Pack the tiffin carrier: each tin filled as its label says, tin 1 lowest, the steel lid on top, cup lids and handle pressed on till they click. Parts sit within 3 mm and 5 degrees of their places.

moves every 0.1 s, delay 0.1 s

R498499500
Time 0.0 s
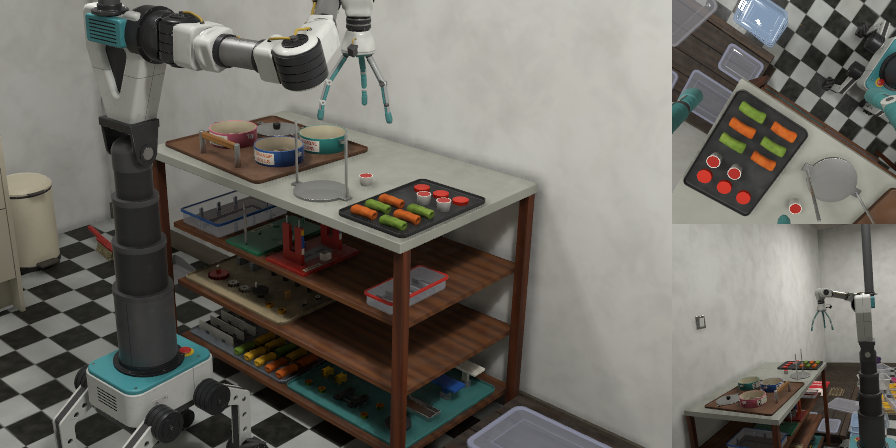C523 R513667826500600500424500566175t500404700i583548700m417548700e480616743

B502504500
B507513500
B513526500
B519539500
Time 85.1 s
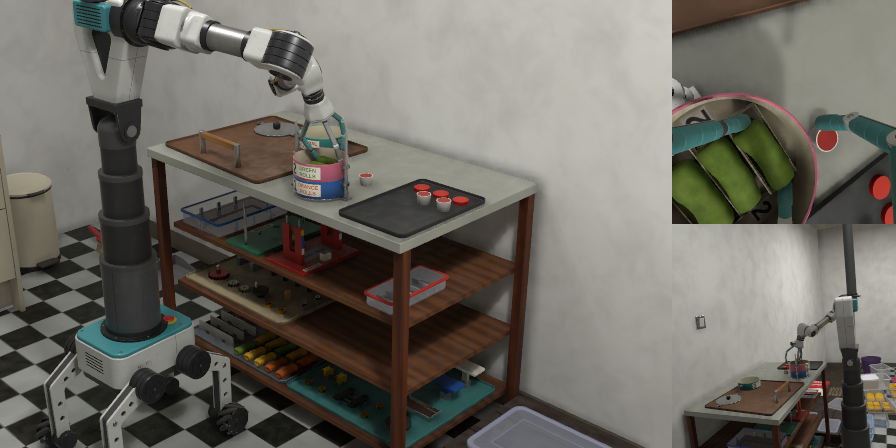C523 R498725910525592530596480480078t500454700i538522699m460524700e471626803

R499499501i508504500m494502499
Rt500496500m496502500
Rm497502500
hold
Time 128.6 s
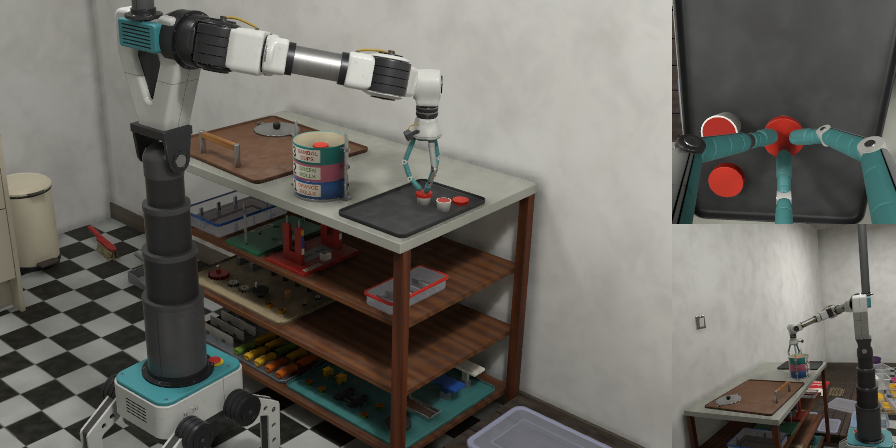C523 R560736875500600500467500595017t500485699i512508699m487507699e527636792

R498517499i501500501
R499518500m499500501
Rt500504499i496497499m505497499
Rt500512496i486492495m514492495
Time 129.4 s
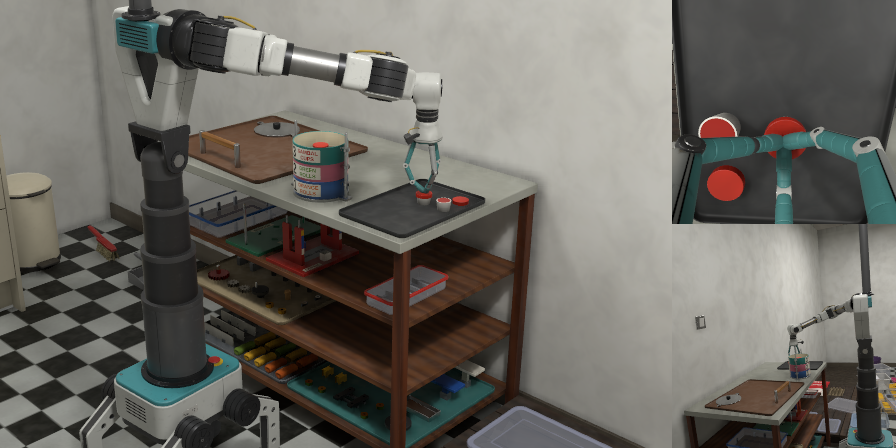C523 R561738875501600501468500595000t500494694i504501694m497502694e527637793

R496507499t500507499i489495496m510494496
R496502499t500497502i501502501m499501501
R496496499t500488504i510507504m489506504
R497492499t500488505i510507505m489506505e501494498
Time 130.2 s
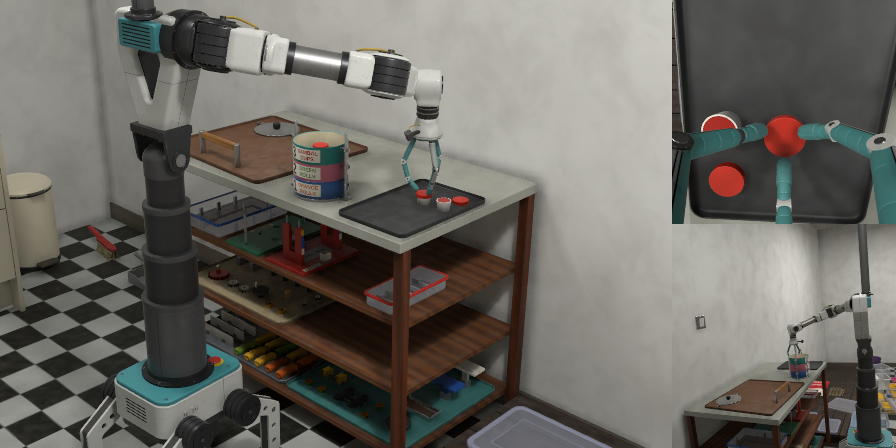C523 R561736875500600500467500595049t500467700i526515700m474515700e527635793

R505498508t500494500m493504500
R505498507t500498500
R503504504
R501509502t500502500i498499500m502499500
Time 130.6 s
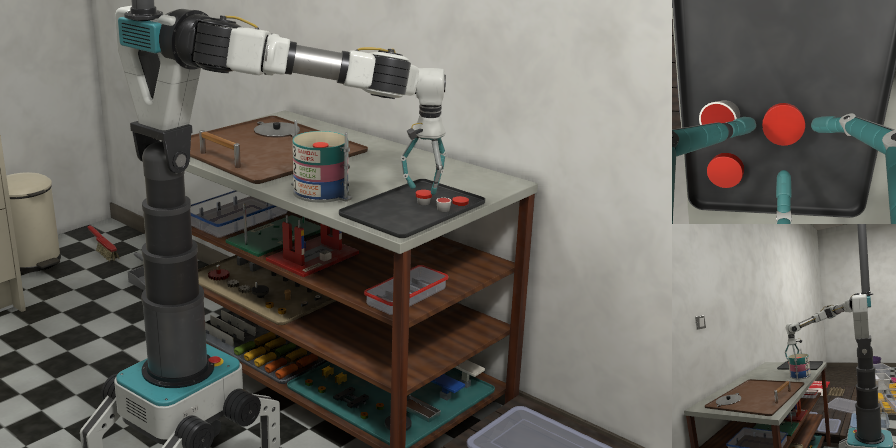C523 R563736878500600500467499595064t500461700i533519700m467519700e527636796

R499511501t500507500i493496500m505498500
R498507500t500505500i496497500
R498502499t500505500i495497500m505497500
Rt500505500i496498500m504497500
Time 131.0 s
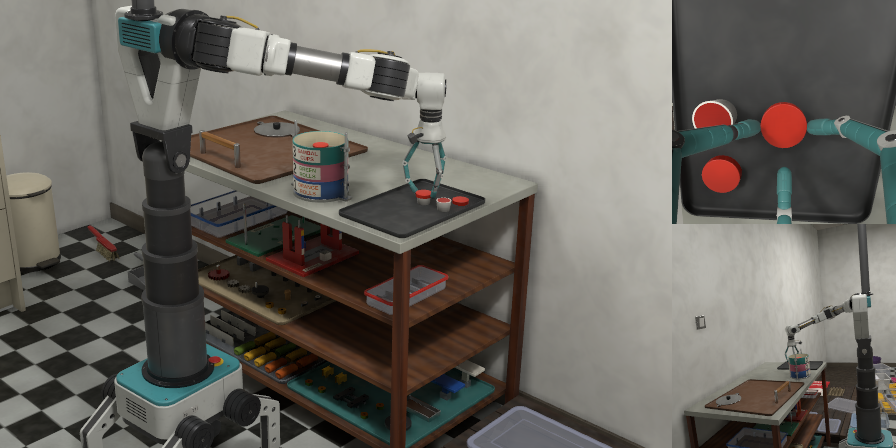C523 R563739878500600500467500595053t500467700i529516700m472517700e527637797

R498500498t500504499i495497499m504497499
hold
R498500499
Ri498496499
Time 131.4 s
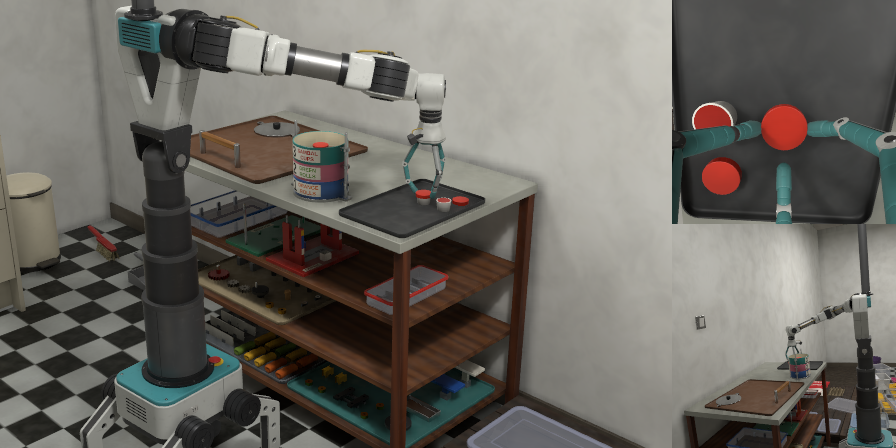C523 R563739878500600500467500595048t500469699i526517699m476514699e527638797

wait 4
R498499499
R498500499
hold
hold
hold
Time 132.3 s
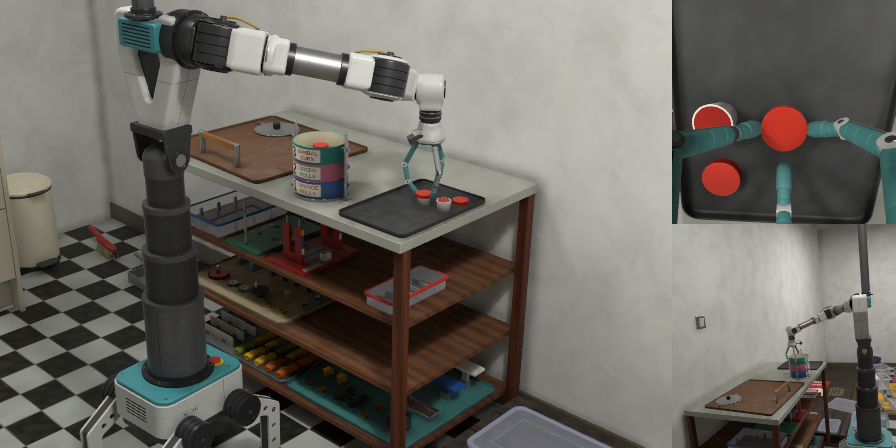C523 R563739877500600500467499595048t500469699i526517699m476514699e527638797

R497488500
R494476502
R484458508
R470447516500499500500e503480497
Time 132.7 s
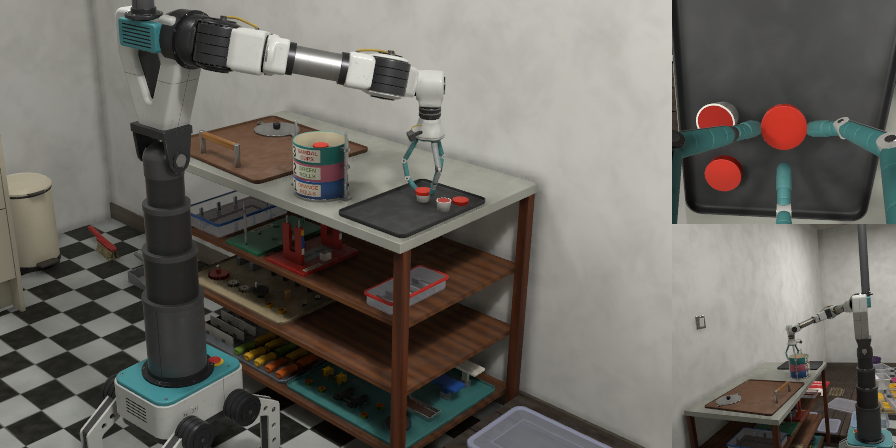C523 R561733878500600500468500595048t500468699i527516699m476514699e527635795

R457442523e503479501
R448443528e503479508
R443446531e502482514
R440449532499499500500e501484518
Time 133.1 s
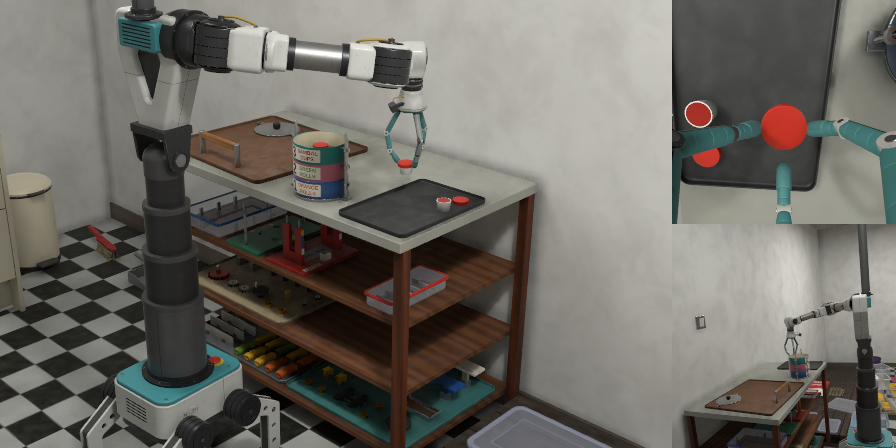C523 R545714887500600501467499594048t500468699i527516699m476514699e528628797

R438452533e500486524
R436455534e499486529
R436457535500499501500e498485533
R436459535e496485537
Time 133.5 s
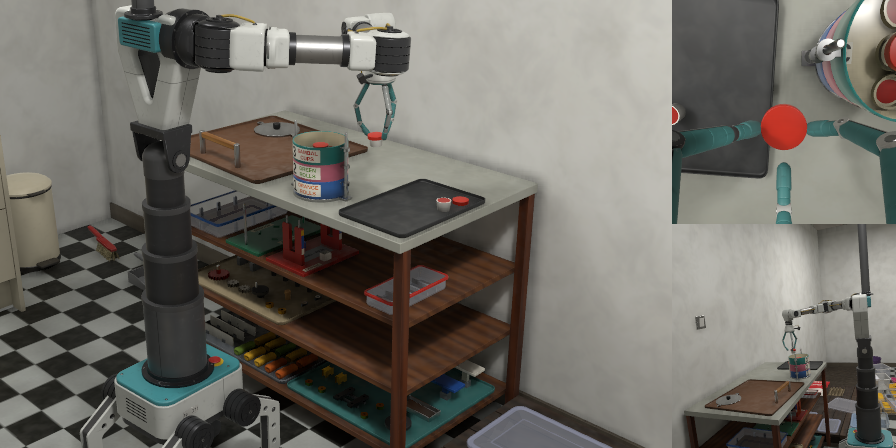C523 R525699898501600500466500594048t500468699i527516699m476514699e528623806

R436464534e495486537
R438469532e493487538
R449481526
R464490519
